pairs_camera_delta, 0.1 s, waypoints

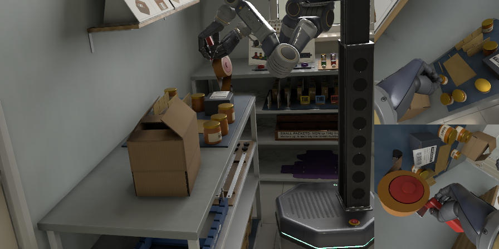R 129 -341 2154, -80 25 55, -23 72 -65, 15, tips 21 34 124, 23 65 126, 5 62 125, -12 58 121, -27 58 109. L 93 -270 1764, 11 94 33, 97 -2 -25, 0, tips 12 -45 122, 22 -50 126, 4 -52 125, -12 -51 122, -27 -53 109. Base. Camera 668, -11 -94 -33

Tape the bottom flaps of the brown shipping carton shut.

R: position x=-39 y=-61 z=+44 rotation rx=+9.3 ry=-6.8 rz=+5.3 grip=-14 thumb thumb_x=-5 thumb_y=+36 thumb_z=-19 index index_x=-3 index_y=-27 index_z=-11 middle middle_x=+0 middle_y=-10 middle_z=-4 ring ring_x=+0 ring_y=-2 ring_z=-1 little little_x=-1 little_y=+0 little_z=-1 | L: position x=+0 y=+0 z=+0 thumb thumb_x=+0 thumb_y=+0 thumb_z=+0 index index_x=+0 index_y=+1 index_z=+0 middle middle_x=+0 middle_y=+1 middle_z=+0 ring ring_x=+0 ring_y=+0 ring_z=+0 little little_x=+0 little_y=+0 little_z=+0 | base forward=+0 left=-1 turn_left=+0.0
